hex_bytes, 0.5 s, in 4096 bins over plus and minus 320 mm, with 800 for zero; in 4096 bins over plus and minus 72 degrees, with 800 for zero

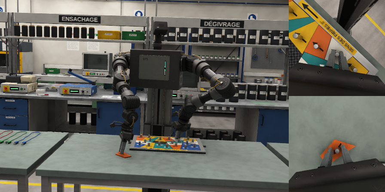R -111 559 1720, -21 98 -5, -21 0 98, 28. L 243 550 2034, -19 91 36, 89 0 46, 13. Base. Camera 581, 0 14 99, 100 -4 0

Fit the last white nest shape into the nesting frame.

804800803800800800FF37FD7FF802800800800BD8800800800
